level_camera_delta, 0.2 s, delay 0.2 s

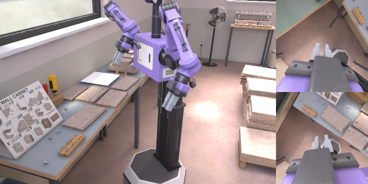R -122 441 1374, -42 88 -19, -42 0 91, 19. L 135 507 945, -42 88 -20, -42 0 91, 18. Base. Camera 1663, 0 42 91, 100 -1 0

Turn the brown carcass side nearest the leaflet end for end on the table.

R498500501 L498500500500501500500 B500500512
